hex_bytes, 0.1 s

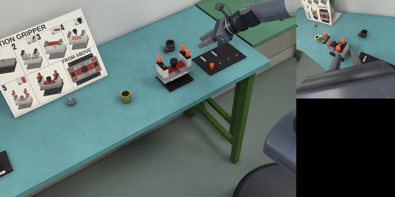R 139 862 1089, -73 64 23, 30 0 96, 33. Base. Camera 1030, -6 73 68, 100 9 0

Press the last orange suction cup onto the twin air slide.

72384F8157D480D817B31800800800
